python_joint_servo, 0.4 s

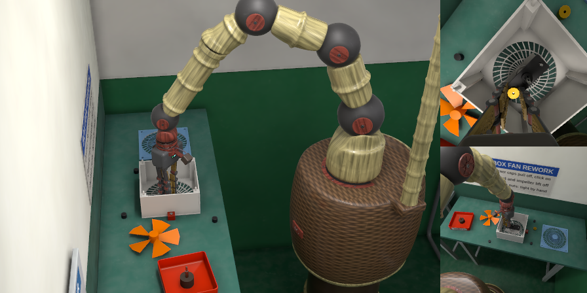R joints 28 22 37 89 1 32 31, 521 -257 58, 0 1 -100, -86 -51 0, 22. Torso joints 250. Base. Camera 962 1227 1344, -31 -75 -59, -92 38 0
arm.servo_j([0.488, 0.383, 0.651, 1.553, 0.014, 0.553, 0.533])
arm.gripper.move(0.022)
torso.move(0.250)
base.move(0.000, 0.000, 0.000)

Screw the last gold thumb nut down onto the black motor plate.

arm.servo_j([0.487, 0.380, 0.649, 1.554, 0.013, 0.559, 0.527])
arm.gripper.move(0.037)
